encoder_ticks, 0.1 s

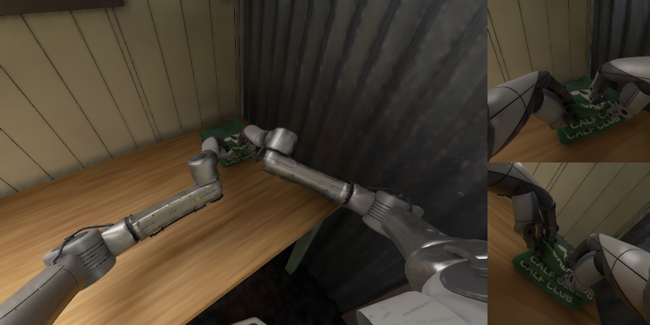R joints 32 40 -41 103 15 -46 39, 736 -177 66, 40 12 -91, 83 36 42, 13, tips 16 36 134, 25 65 136, 6 65 136, -11 65 131. L joints 46 17 -62 87 -11 -56 109, 727 -101 69, 40 -52 -75, -92 -22 -33, 15, tips 16 -35 135, 25 -65 136, 7 -66 136, -11 -66 131. Torso joints 693. Base. Head -14 45. Camera 135 -21 594, 69 -17 -71, -25 -97 0
2417,2505,1581,3217,2223,1529,2487,13,16,36,134,25,65,136,6,65,136,-11,65,131,2576,2241,1338,3038,1918,1413,3287,15,16,-35,135,25,-65,136,7,-66,136,-11,-66,131,693,0,0,2048,1886,2556

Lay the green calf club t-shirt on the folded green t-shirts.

2427,2512,1574,3222,2242,1508,2490,14,16,35,134,25,66,136,6,67,136,-11,68,131,2577,2240,1339,3045,1935,1404,3281,16,16,-34,135,25,-68,136,7,-68,136,-11,-69,131,693,0,0,2048,1887,2556
